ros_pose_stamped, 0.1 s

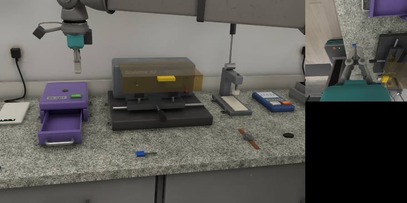R 828 -392 277, -1 0 -100, 0 -100 0, 0. Camera 787 423 526, -19 -90 -39, -98 19 4
pose: {position: {x: 0.8284, y: -0.3918, z: 0.2775}, orientation: {x: 1.000, y: -0.001, z: -0.003, w: 0.001}}
gripper: {position: 0.0000}

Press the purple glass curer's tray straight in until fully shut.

pose: {position: {x: 0.8725, y: -0.3802, z: 0.2772}, orientation: {x: 1.000, y: 0.000, z: -0.001, w: 0.001}}
